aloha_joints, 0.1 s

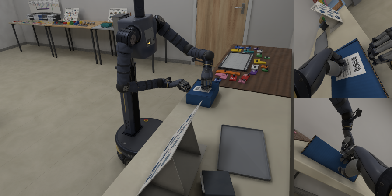R joints -7 12 -58 97 -97 -59 100, 415 -2 787, 82 0 -58, 58 0 82, 18, tips 15 30 124, 21 63 125, 4 63 125, -13 64 122, -28 66 109. L joints 45 18 -53 84 65 -70 -35, 528 -12 833, 0 0 -100, -17 98 0, 0, tips 14 -43 123, 22 -51 126, 4 -52 125, -12 -51 121, -28 -53 109. Torso joints 699. Base. Camera 889 -1416 1543, -44 76 -48, 88 47 -6
[0.790, 0.306, -0.919, 1.460, 1.139, -1.215, -0.604, 0.00, 0.014, -0.043, 0.123, 0.022, -0.051, 0.126, 0.004, -0.052, 0.125, -0.012, -0.051, 0.121, -0.028, -0.053, 0.109, -0.130, 0.210, -1.012, 1.686, -1.688, -1.037, 1.742, 0.19, 0.015, 0.030, 0.124, 0.021, 0.063, 0.125, 0.004, 0.063, 0.125, -0.013, 0.064, 0.122, -0.028, 0.066, 0.109, 0.699, 0.000, 0.000, 0.000]

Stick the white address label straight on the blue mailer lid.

[0.762, 0.328, -0.926, 1.526, 1.120, -1.218, -0.564, 0.00, 0.015, -0.045, 0.122, 0.022, -0.050, 0.125, 0.004, -0.051, 0.125, -0.012, -0.051, 0.121, -0.028, -0.053, 0.109, -0.130, 0.210, -1.012, 1.686, -1.687, -1.037, 1.741, 0.19, 0.015, 0.030, 0.124, 0.021, 0.064, 0.125, 0.004, 0.063, 0.125, -0.013, 0.063, 0.122, -0.028, 0.066, 0.109, 0.699, 0.000, 0.000, 0.000]
